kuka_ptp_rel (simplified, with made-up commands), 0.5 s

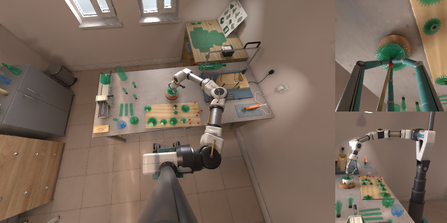R joints 88 28 -109 63 -85 55 93, 710 -103 118, 24 14 -96, -53 85 -1, 14, tips 0 -13 199, 11 4 198, -15 6 199. Torso joints 414. Base. Camera 45 -12 1153, 37 -2 -93, -7 -100 0

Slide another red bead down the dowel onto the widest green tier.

PTP_REL {A1 0.17, A2 -0.04, A3 0.11, A4 -0.12, A5 0.13, A6 0.26, A7 -0.14}
GRIP(20.4)
SET_thumb({thumb_x 0.0, thumb_y -7.3, thumb_z 1.5})
SET_index({index_x 7.2, index_y 2.3, index_z 1.2})
SET_middle({middle_x -9.8, middle_y 4.4, middle_z 2.3})
